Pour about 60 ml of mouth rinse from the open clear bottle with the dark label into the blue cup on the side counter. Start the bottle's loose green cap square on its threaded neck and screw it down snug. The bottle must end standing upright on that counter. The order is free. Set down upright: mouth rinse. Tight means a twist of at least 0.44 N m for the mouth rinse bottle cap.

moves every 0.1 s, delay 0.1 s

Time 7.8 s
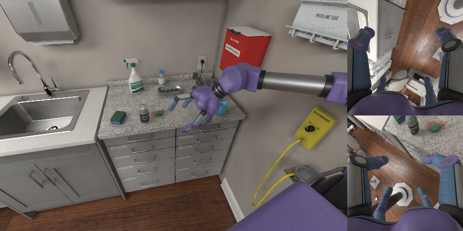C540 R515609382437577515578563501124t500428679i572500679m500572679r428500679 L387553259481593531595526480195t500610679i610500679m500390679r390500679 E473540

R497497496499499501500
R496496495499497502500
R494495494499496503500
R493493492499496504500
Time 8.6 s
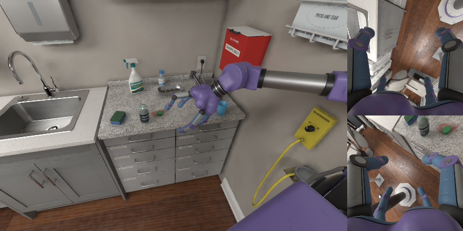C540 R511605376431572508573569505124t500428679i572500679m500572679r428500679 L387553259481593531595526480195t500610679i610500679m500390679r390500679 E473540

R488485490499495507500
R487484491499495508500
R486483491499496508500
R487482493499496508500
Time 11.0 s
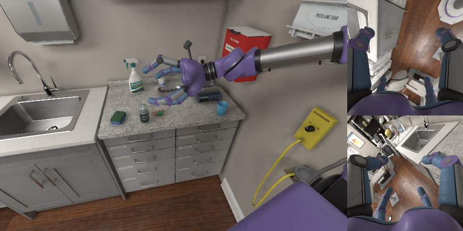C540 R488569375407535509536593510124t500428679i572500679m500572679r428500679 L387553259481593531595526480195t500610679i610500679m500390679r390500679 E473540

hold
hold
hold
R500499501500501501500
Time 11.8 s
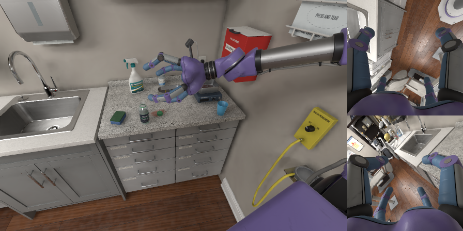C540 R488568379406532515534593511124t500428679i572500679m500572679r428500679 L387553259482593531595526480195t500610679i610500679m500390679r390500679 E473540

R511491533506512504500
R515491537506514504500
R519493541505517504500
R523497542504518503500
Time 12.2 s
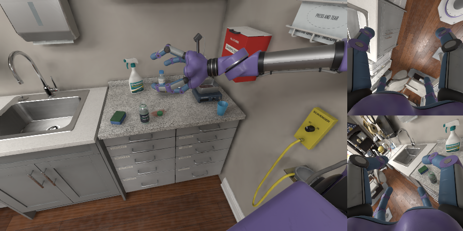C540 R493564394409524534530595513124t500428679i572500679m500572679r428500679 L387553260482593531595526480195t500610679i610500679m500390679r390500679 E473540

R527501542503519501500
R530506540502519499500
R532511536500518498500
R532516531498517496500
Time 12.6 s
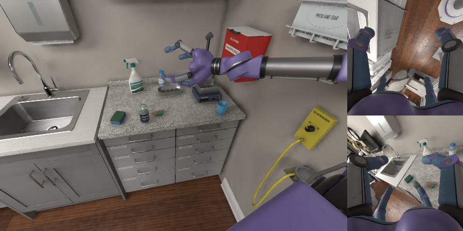C540 R505565413421522557532594508124t500428679i572500679m500572679r428500679 L387553260482593531595526480195t500610679i610500679m500390679r390500679 E473540

R531520525496515495500
R528523518495512495500
R524524513494510495500
R520523509494508495500
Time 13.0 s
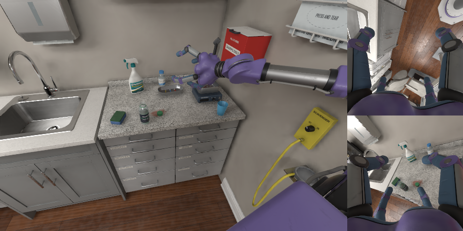C540 R517574423435530570538592496124t500428679i572500679m500572679r428500679 L387553260482593531595525480195t500610679i610500679m500390679r390500679 E473540

R516520506494506495500
R513517503495504496500
R509513502496503497500
R505508500498502498500
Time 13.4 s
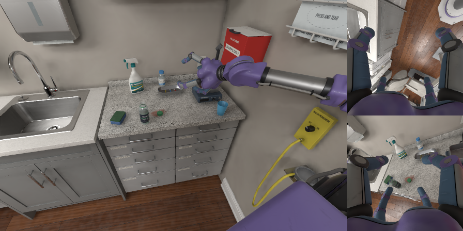C540 R524582426443540572543589485124t500428679i572500679m500572679r428500679 L387553259482593531595526480195t500610679i610500679m500390679r390500679 E473540

hold
hold
hold
R500500501
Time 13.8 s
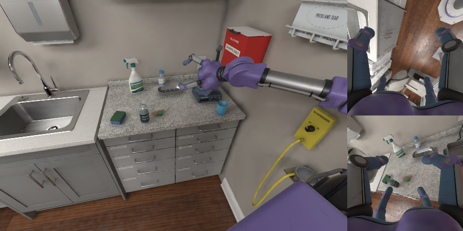C540 R525584426444541572544588484124t500428679i572500679m500572679r428500679 L387553259481593531595526480195t500610679i610500679m500390679r390500679 E473540

R499500502502499501500
R498501503503499503500
R498502504503500505500
R500501505502502506500
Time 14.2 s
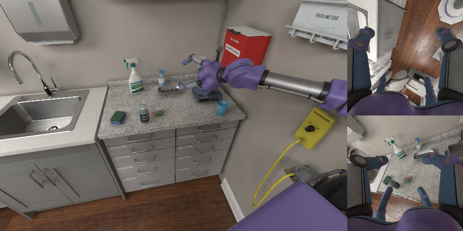C540 R524584427442538573542590487124t500428679i572500679m500572679r428500679 L387553259482593531595526480195t500610679i610500679m500390679r390500679 E473540

R498500503501502506500
R497500501500500504500
hold
R499500500
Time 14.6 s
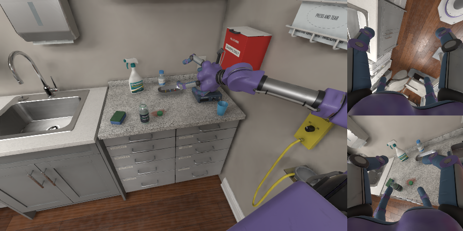C540 R523584428441533573536593487124t500428679i572500679m500572679r428500679 L387553259482593531595526480195t500610679i610500679m500390679r390500679 E473540

hold
hold
hold
R499496501500502503500
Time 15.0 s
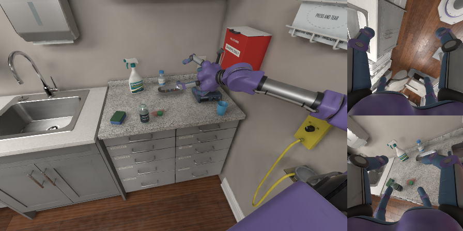C540 R523584428441533573536593487124t500428679i572500679m500572679r428500679 L387553259482593531595526480195t500610679i610500679m500390679r390500679 E473540

R497491502500504507500
R495483501500505509500
R494477500500505509500
R493472499498505509500
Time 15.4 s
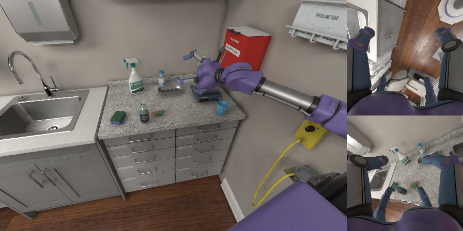C540 R522578428442528576526595485124t500428679i572500679m500572679r428500679 L387553259481593531595526480195t500610679i610500679m500390679r390500679 E473540

R493472498497506509500
R490479496496506506500
R487489494494505502500
R482505496494502501500
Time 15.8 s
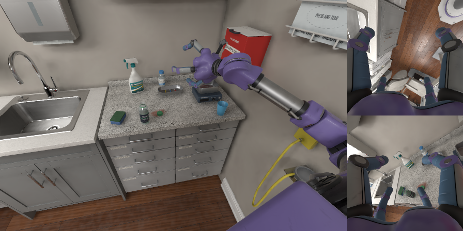C540 R518568427445527579515596478124t500428679i572500679m500572679r428500679 L387553259481593531595526480195t500610679i610500679m500390679r390500679 E473540

R478519498494500501500
R474528499494498502500
R468535499494497505500
R465541497494498509500
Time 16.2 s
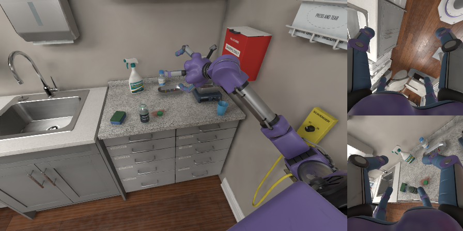C540 R509577426444533576513594469124t500428679i572500679m500572679r428500679 L387553259481593531595526480195t500610679i610500679m500390679r390500679 E473540

R465546494494499512500
R468547491494500514500
R472548487494501515500
R476549483494502515500
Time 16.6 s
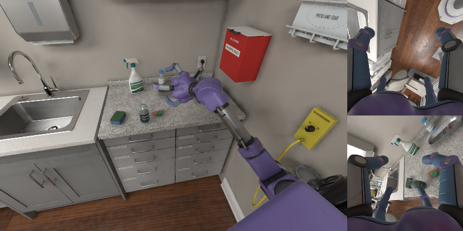C540 R494596423437529573497592461124t500428679i572500679m500572679r428500679 L387553259481593531595526480195t500610679i610500679m500390679r390500679 E473540

R479549479494503516500
R481549478494505517500
R481549479494506517500
R479546484493506515500
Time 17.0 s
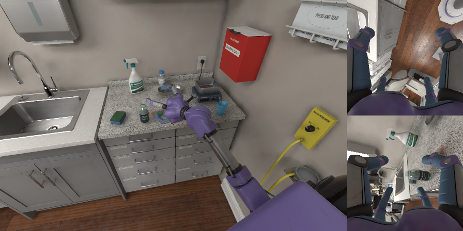C540 R485616414436520574473584454124t500428679i572500679m500572679r428500679 L387553259481593531595526480195t500610679i610500679m500390679r390500679 E473540

R476539491492505513500
R476530497492503510500
R480521499493502507500
R487513499495501504500
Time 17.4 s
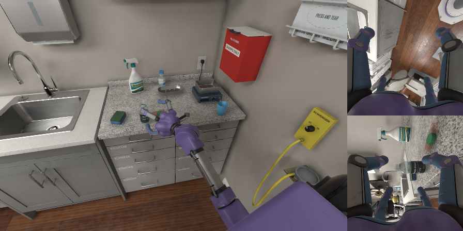C540 R476631411438518576456573447124t500428679i572500679m500572679r428500679 L387553259481593531595526480195t500610679i610500679m500390679r390500679 E473540

R494506499497500502500
hold
hold
R495503506t500505500i495500500m500495500r505500500
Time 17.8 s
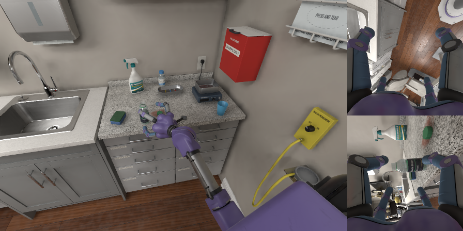C540 R473634410438519576454569445124t500428679i572500679m500572679r428500679 L387553259481593531595526480195t500610679i610500679m500390679r390500679 E473540

R489507513
R485511518500499499500t500505500i495500500m500495500r505500500
R484513519t500505500i495500500m500495500r505500500
R484513520t500505500i495500500m500495500r505500500
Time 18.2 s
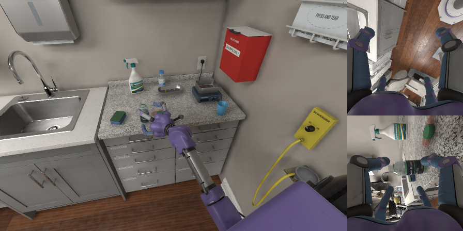C540 R469637416437519575455570445115t500433679i567500679m500567679r433500679 L387553259481593531595526480195t500610679i610500679m500390679r390500679 E473540

R484511519499500500500t500505500i495500500m500495500r505500500
R486508516t500505500i495500500m500495500r505500500
R490506512t500505500i495500500m500495500r505500500
R492505510t500505500i495500500m500495500r505500500
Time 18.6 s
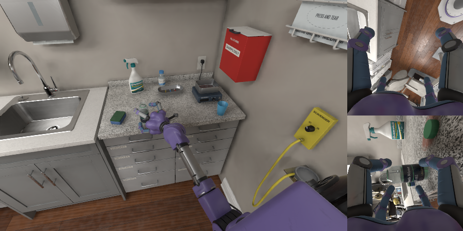C540 R462641423437520575455569444103t500439679i562500679m500562679r438500679 L387553259481593531595526480195t500610679i610500679m500390679r390500679 E473540

R493504508t500505500i495500500m500495500r505500500
R496503505t500505500i495500500m500495500r505500500
Rt500505500i495500500m500495500r505500500
Rt500504500i495500500m500495500r505500500
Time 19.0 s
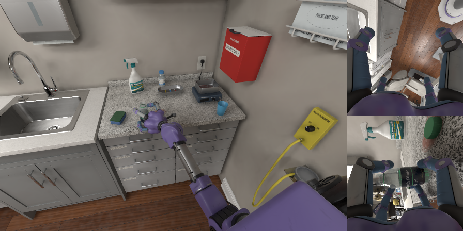C540 R460643426437520575455569444091t500446679i556500679m500556679r444500679 L387553259481593531595526480195t500610679i610500679m500390679r390500679 E473540

R500500500t500504500i495500500m500495500r505500500
Rt500499500i495500500m500495500r505500500
Rt500499500i495500500m500495500r505500500
Ri495500500m500495500r505500500
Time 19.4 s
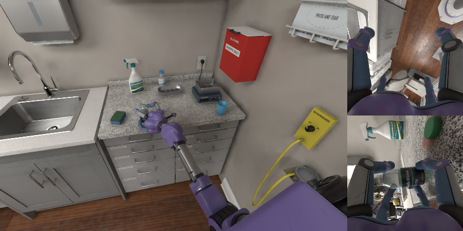C540 R460643426437520575455569444083t500448679i551500679m500551679r450500679 L387553259481593531595526480195t500610679i610500679m500390679r390500679 E473540

Ri500501500m500500499r505500500
Rt500502500i496500499m500497499r503500499
Rt500506499i492500498m500492498r507500498
Rt500509498i487500496m500487497r511500496
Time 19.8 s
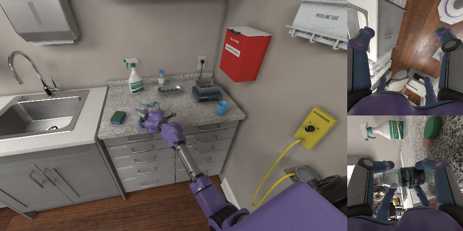C540 R460643426437520575455569444082t500448679i550500679m500550679r452500679 L387553259482593531595526480195t500610679i610500679m500390679r390500679 E473540

Rr512500496
Ri488501496r511499496
R500496500i489502497m502491497 L500501503500500498500t500488500i488500500m500512500r512500500
R500489500 L499503508501499495500
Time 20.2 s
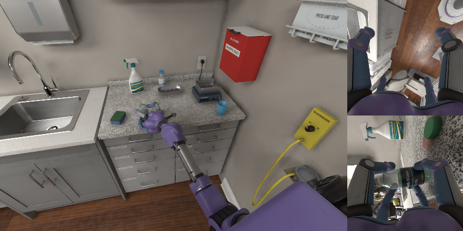C540 R460643426437520575455569444076t500451678i548499678m498546678r454501678 L387553260482593531595525480195t500609679i610500679m500390679r390500679 E473540

R503481500i489503497m502491497r510497497 L498506514502498491500t500489500i489500500m500511500r511500500
R506476500500501499500 L497509520503498488500t500494500i489500500m500511500r511500500
R514475500499504498500 L498511524503498485500t500495500i489500500m500511500r511500500
R523477500497507497500 L499513526503497483500t500495500i489500500m500511500r511500500
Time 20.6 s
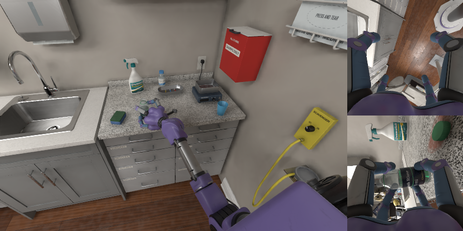C540 R462635426438521576455570444075t500452678i548499678m499546678r454502678 L386556266494594534598512483169t500595679i593500679m500407679r407500679 E473540

R531483499496508496500 L498516528504497483500t500494500i489500500m500511500r511500500
R536490500496509495500 L499518528504496483500t500493500i489500500m500511500r511500500
R538495500496510494500i489504497m503491497r510496498 L500519528503496482500t500492500i489500500m500511500r511500500
R540496500496511494500 L501520527502496482500t500491500i491500500m500509500r509500500
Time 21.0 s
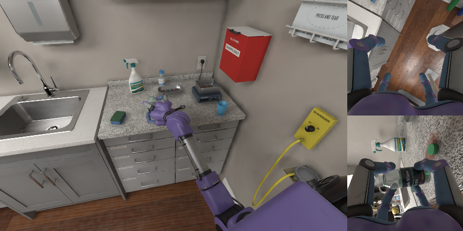C540 R476629426449529581453570446075t500452678i548499678m499546678r454502678 L387563278517591539598487488148t500587679i580500679m500420679r420500679 E473540

R540497500496511494500 L501521526502496483500t500491500i495500500m500505500r505500500
R539497500496511494500 L501522526502496483500t500491500i497500500m500503500r503500500
R539497500496511493500 L502523526502496483500t500501500i499500500m500501500r501500500
R539497500496511493500i489505497r510495497 L503524526502495483500t500495500i486500499m500514499r514500499
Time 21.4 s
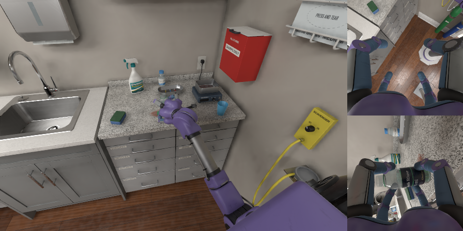C540 R493628426465537586451571449075t500452678i548499678m499546678r454501678 L388572289537582543592462492130t500577679i573500679m500427679r427500679 E473540

R539497500496511494500 L503524526502494483500t500497500i499500500m500501500r501500500
R539497500496511494500 L504523525502494483500
R539497500496511494500 L505523526502495483500t500497499
R539498500495511494500 L505523527501494483500t500498500
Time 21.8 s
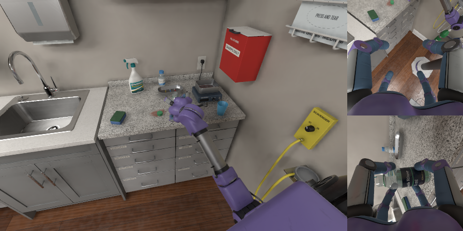C540 R510627427482544588449572453075t500452678i548500678m498546678r454501678 L390582300553569549580440498125t500574679i570500679m500430679r430500679 E473540

R539498500495511493500 L505522527501494482500
R539497501495511493500m505490497r510495497 L505522526501494483500
R539497501496511494500 L505522527501493483500
R539498501496511494500 L506521529500493483500
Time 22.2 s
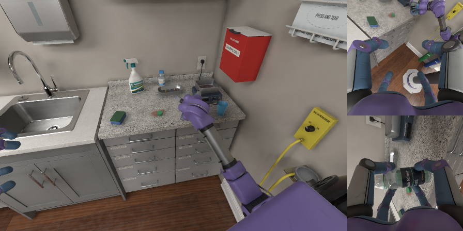C540 R527626427500551586449574457075t500452678i547500678m498546678r454501678 L392590312565552555562421502124t500572679i572500679m500428679r428500679 E473540

R539498500495511493500 L506520529500493483500
R539499501494511493500 L505520531500493483500
R539500501494511493500 L505519531499493483500
R539501501494511493500 L506518533498493483500
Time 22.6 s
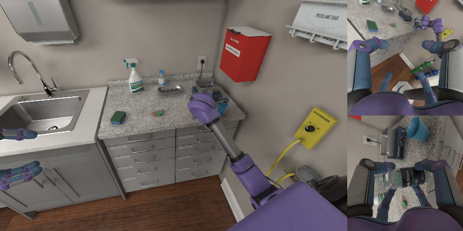C540 R544626427518555581449576460075t500452678i548500678m499546678r454501678 L394598325570535562539408508124t500572679i572500679m500428679r428500679 E473540

R538502502493510493500 L506518535497494484500
R538502502493510492500i489506497r510494497 L508518537497494484500
R538503502493511492500 L509517538496494483500
R538503501494511493500 L510517539495495483500
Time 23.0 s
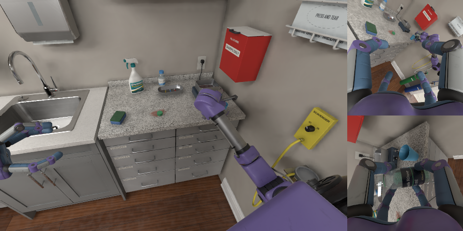C540 R561627428536560572451578460075t500452678i548500678m498546678r454501678 L397605340572520567514402514124t500572679i572500679m500428679r428500679 E473540

R538503501494510493500 L512516541494496483500
R537502502493510492500 L515515543493497484500
R532502502492509492500 L517514544492498484500
R526502502490507493500m506490497 L520514545491499485500
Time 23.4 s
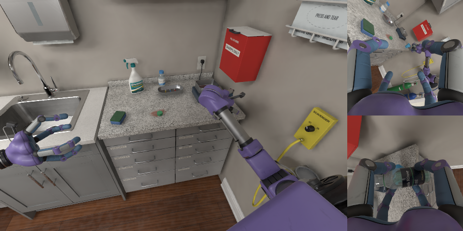C540 R578629428552561559454579460075t500452678i547500678m498546678r454501678 L402612358572507569488403523124t500572679i572500679m500428679r428500679 E473540

R520502502490505494500 L523514544490500485500
R513501502490504494500 L526513544489501486500
R507501501490503495500 L529513542488502487500
R503501501491501496500 L531512541487503487500
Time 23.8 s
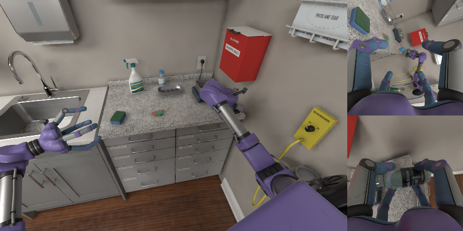C540 R585630429562563546458577452075t500452678i547500678m499546678r454501679 L413617377575501567468413536124t500572679i572500679m500428679r428500679 E473540

R501501501493500497500 L531512536487503489500
R500500501495500498500 L529512530489503492500
L523512522491503494500
R500499500499500499500m507490497r509493497 L517511515494502496500
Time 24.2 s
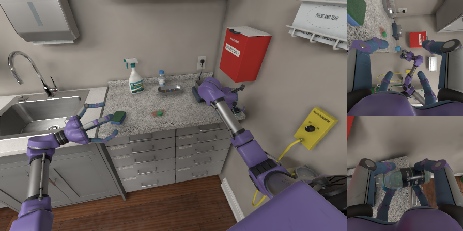C540 R586630429565565540460573445075t500452678i547500678m499546678r454501679 L426622391578499562458426552124t500572679i572500679m500428679r428500679 E473540

L510508508
L503504503499500500500
hold
L499500500
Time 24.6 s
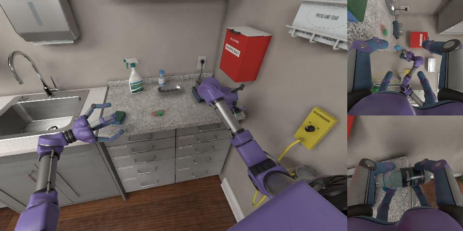C540 R586630429565565540461573444075t500451678i547500678m499546678r454501679 L429625394579499561456429556124t500572679i572500679m500428679r428500679 E473540

hold
R500499500499500500500
R500499500495501499500
R500499501490503497500
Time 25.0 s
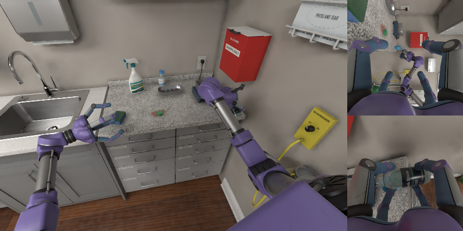C540 R586630429565565539461573444075t500451678i547500678m499546678r454501679 L429625394579500561457429556124t500572679i572500679m500428679r428500679 E473540

R499499501488502496500
R498499501489501496500t500507499i487500497m501488497r512499497
R500499500491500497500
R499499501492500497500
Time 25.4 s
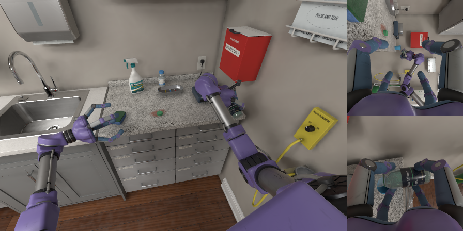C540 R586630429569567527463565434075t500452678i547499679m498546678r454501679 L429625394579500561457429556124t500572679i572500679m500428679r428500679 E473540

R500499501494500497500t500508498i487501496m503487496r514498496
R499499500495500498500
R499499500497500499500
R500498500498500499500
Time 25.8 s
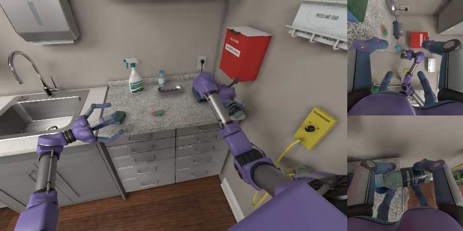C540 R586630429572567521465560428073t500453679i545498678m497545678r454502679 L429625394579500561457429556124t500572679i572500679m500428679r428500679 E473540

R500499500498500499500
R500499500497500499500
hold
R500499500498500499500
